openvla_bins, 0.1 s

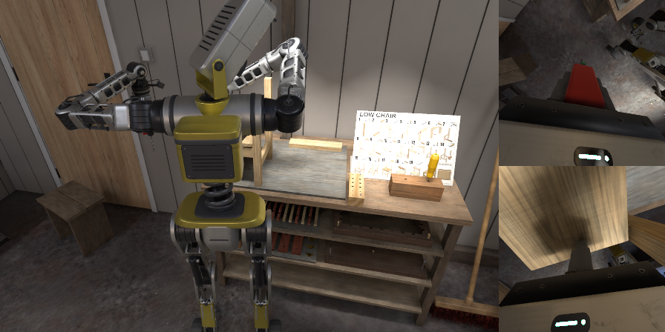R -68 -122 1369, 11 85 51, 93 8 -35, 0. L -420 -188 1358, 5 85 53, 45 46 -77, 42. Base. Camera 1620, -4 -85 -53

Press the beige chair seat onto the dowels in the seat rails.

128 129 128 128 128 128 0 128 128 128 128 128 128 74 128 128 128
